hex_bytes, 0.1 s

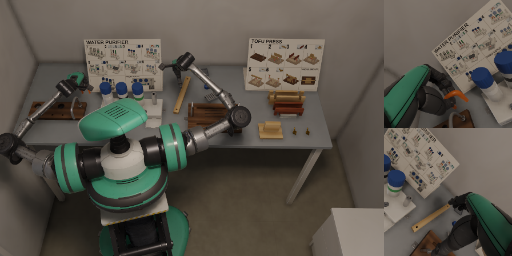R -56 1227 1210, 0 100 0, -25 0 97, 96, tips 15 -12 123, 21 106 124, 4 106 125, -13 107 122, -28 104 102. L -526 1294 1207, 1 95 30, -1 30 -95, 7, tips 15 -35 124, 23 -57 125, 6 -57 125, -10 -43 56, -22 -42 51. Base. Camera 1533, 1 80 59, 100 -1 0

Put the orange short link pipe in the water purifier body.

80080080080080080000080080080080080080080080080080080080080080080093F7FC828800800800FFF800800800800800800800800800800800800800800800800800800
